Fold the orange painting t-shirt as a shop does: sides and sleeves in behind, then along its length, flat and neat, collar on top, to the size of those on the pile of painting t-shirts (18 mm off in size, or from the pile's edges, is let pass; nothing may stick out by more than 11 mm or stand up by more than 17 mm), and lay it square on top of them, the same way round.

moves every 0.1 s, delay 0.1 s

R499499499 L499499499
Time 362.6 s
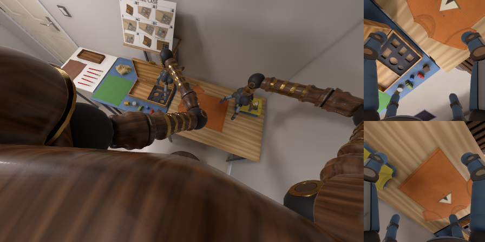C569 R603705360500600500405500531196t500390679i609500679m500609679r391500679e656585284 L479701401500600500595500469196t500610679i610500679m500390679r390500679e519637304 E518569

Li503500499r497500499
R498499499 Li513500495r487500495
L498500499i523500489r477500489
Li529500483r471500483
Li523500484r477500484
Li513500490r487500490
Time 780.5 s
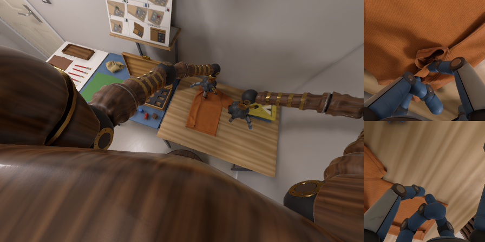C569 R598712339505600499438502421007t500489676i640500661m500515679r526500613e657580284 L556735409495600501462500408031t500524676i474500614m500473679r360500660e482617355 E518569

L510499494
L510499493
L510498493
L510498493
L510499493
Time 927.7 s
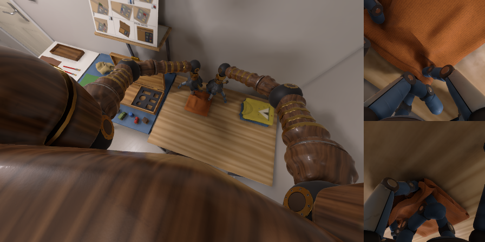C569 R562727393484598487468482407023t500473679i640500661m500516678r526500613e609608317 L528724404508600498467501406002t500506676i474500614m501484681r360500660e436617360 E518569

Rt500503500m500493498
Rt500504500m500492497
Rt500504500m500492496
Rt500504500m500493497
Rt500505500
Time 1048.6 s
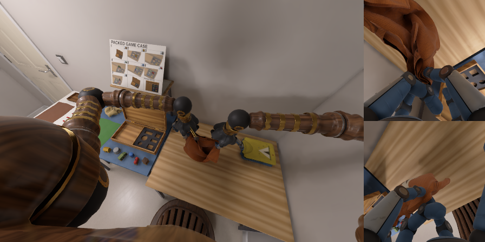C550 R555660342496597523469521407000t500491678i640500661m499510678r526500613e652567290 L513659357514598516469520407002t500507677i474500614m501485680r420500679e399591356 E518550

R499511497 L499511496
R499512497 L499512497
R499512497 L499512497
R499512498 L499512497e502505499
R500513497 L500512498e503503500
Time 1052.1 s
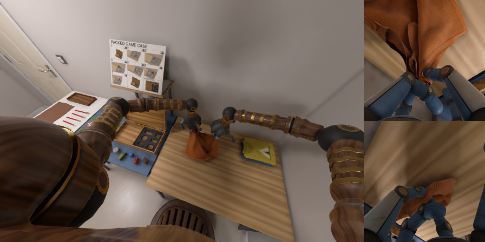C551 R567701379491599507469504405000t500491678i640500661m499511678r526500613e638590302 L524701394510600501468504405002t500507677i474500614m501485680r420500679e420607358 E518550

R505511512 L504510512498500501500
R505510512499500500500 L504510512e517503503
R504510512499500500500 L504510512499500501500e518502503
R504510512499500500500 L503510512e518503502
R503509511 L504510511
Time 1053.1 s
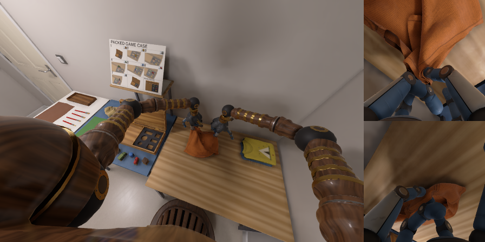C551 R571713393490599503469500405000t500491678i640500661m499511678r526500613e627599308 L528713407508600497468500405002t500507677i474500614m501485680r420500679e435611360 E518550

R502509508 L503509508
R503508508 L503508508
R503508508 L503507507
R502508507e486506507 L502507507
R502507506e487505506 L502508507
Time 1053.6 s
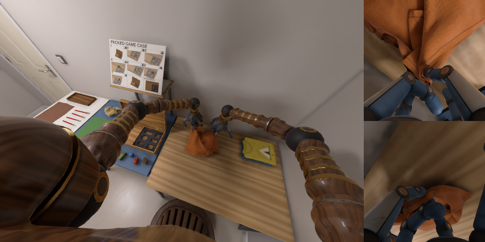C551 R573719398490599503469500405000t500491678i640500661m499511678r526500613e621604310 L529718412508600497468499405002t500507677i474500614m501485680r420500679e441613359 E518550

R502506506e486507506 L502507506
R502507505e486508505 L502507506
R502506505 L502506505
R501503503 L501503502
hold
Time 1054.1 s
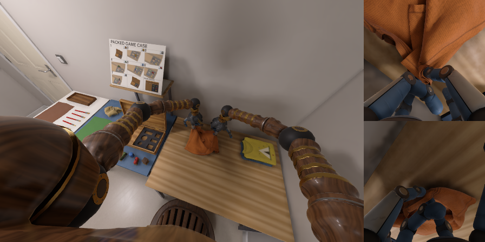C551 R574723402490599503469500405000t500491678i640500661m499511678r526500613e616606312 L531723416508600497468499405002t500507677i474500614m501485680r420500679e447614359 E518550

hold
hold
hold
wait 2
R499499499
hold
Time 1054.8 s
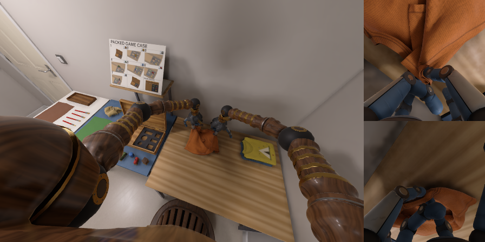C551 R574723402490599503469500405000t500491678i640500661m499511678r526500613e616606312 L531723416508600497468500405002t500507677i474500614m501485680r420500679e447615358 E518550

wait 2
E500502
E500516
E500541
E500564
E500570
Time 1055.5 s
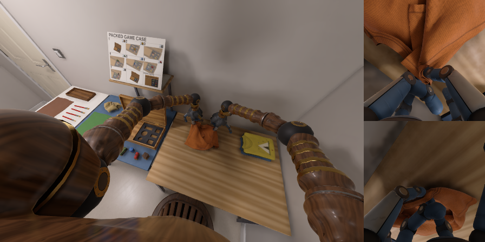C554 R574722403490599503469500405000t500491678i640500661m499511678r526500613e616605313 L531721417508600497468500405002t500507677i474500614m501485680r420500679e447613359 E518554

E500554
hold
hold
hold
hold
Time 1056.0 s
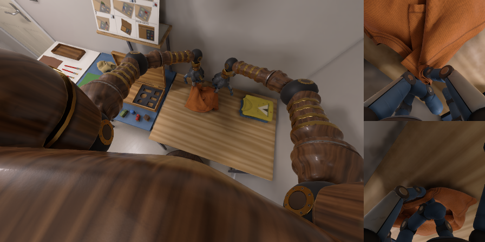C569 R574717407490599503468500405000t500491678i640500661m499511678r526500613e616600317 L531717421508600497468500405002t500507677i474500614m501485680r420500679e447609364 E518568

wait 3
Lr491500500
Lr487500499
Lr487500498
Lr487500498
Lr487500497
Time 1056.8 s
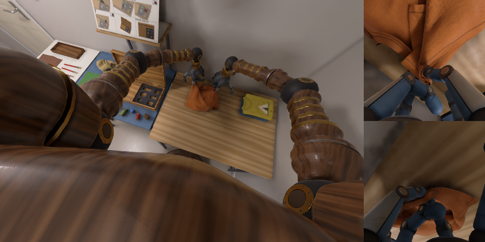C569 R574717407490599503468500405000t500491678i640500661m499511678r526500613e616600317 L531717421508600497468500405002t500507677i474500614m501485680r408500678e447609364 E518569

Lr487500497
Lr487500496
Lr487500496
Lr488500495
Lr488500495
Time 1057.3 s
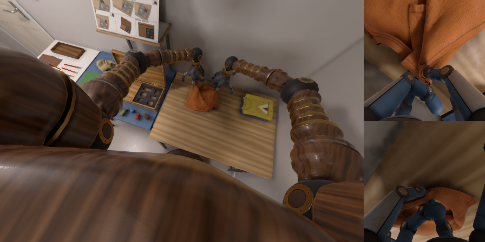C569 R574717407490599503468500405000t500491678i640500661m499511678r526500613e616600317 L531717421508600497468500405002t500507677i474500614m501485680r388500673e447609364 E518569

Lr489500495
Lm499511494r491500496
R500499499 Lt500495496r493500497
R500501500 L500501500t500494496r495500498
R501503501499500501500 L500503500r496500498
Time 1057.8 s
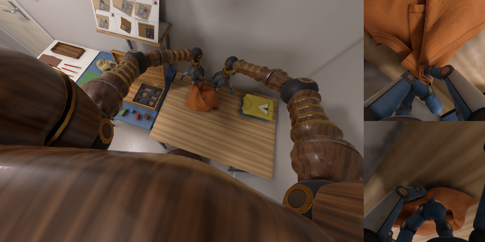C569 R574717407490599503468500405000t500491678i640500661m499511678r526500613e616600317 L531717421508600497468500405002t500508678i474500614m501486680r373500666e447609364 E518569

R502504501 L501505500t500493496r496500498
R502505501 L501506501r496500499
R502506502499500500500 L501507501
R502506502 L501507500r496500498e513501499
R501506501499500500500 L500507500r495500498
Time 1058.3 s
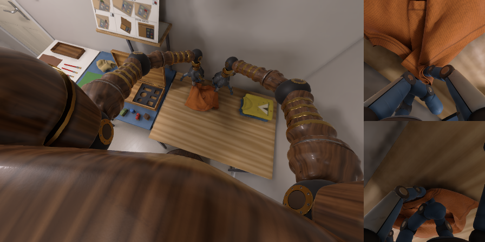C569 R575721409489599501468497405000t500491678i640500661m499511678r526500613e612603318 L532721422508600497468499405002t500508677i474500614m501486680r368500665e450611363 E518569

R502507500499500500500 L500507500
R501507500499500500500 L500507500r496500498
R501506500499500500500 L500507500r496500498
R501505500 L500506499
R500504499 L499504498
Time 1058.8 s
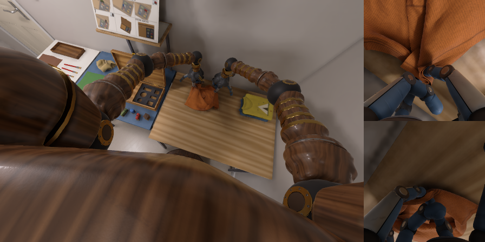C569 R576725410489599499468495405000t500491678i640500661m499511678r526500613e606606319 L532725423508600497468499405002t500508677i474500614m501486680r361500661e454612362 E518569

R500501498500500500500 L500501498
hold
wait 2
Rt500491502m501505501
Rt500490502
Rt500490502m501505501
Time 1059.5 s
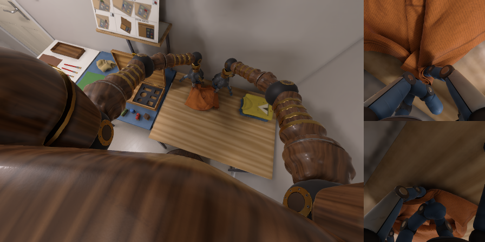C569 R576726410489599498469495405002t500490678i640500661m499511678r526500613e605607320 L532726423508600497468500405002t500508677i474500614m501486680r359500661e454612362 E518569

Rt500490501m500504500
Rt500490501
Rt500490501
Rt500490500
Rt500490500
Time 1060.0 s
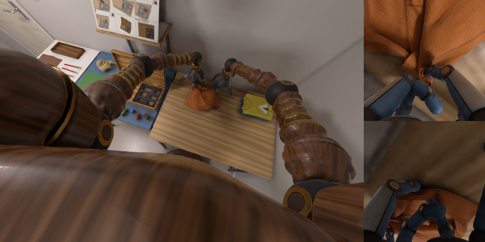C569 R576726410489599498469495405025t500472681i640500661m500517679r526500613e605607319 L532726423508600497468500405002t500508677i474500614m501486680r359500661e454612362 E518569

Rt500490500
Rt500490499
Rt500494499
Rt500499498
Rt500500499
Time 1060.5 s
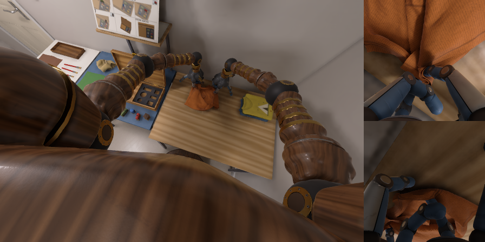C569 R576726410489599498469495405040t500457680i640500661m500517679r526500613e605607319 L532726423508600497468500405002t500508677i474500614m501486680r359500661e454612362 E518569

hold
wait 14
R502498499501500500500
R504497500503500500500
R506497501503500499500
R505497501503500499500
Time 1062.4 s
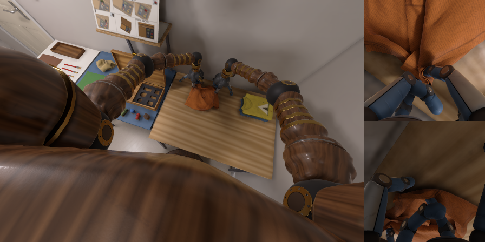C569 R577725410489599500468497405040t500458679i640500661m500517679r526500613e607607319 L532726423508600497468500405002t500508677i474500614m501486680r359500661e454612362 E518569

R505496501504500499500
R506495501504500499500
R507494501504501499500e504496501
R507494501504500499500
R507492502504500499500
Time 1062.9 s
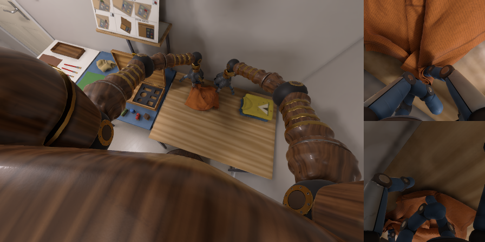C569 R581724412491599507468504405040t500458679i640500661m500517679r526500613e612605317 L532726423508600497468500405002t500508677i474500614m501486680r359500661e454612362 E518569

R506491501503500499500
R505490501503500499500
R502489500503500499500
R500487498503501499500
R499486497502503499500
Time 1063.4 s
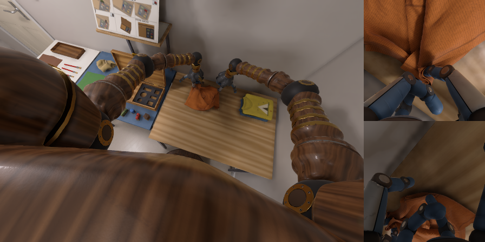C569 R584720413493599513468510406040t500458679i640500661m500517679r526500613e618601315 L532726423508600497468500405002t500508677i474500614m501486680r359500661e454613362 E518569

R498486496501504499500
R497485496501504500500
R497485495501504500500
R495486494500504500500e502492502
R495489493500505500500e501492503
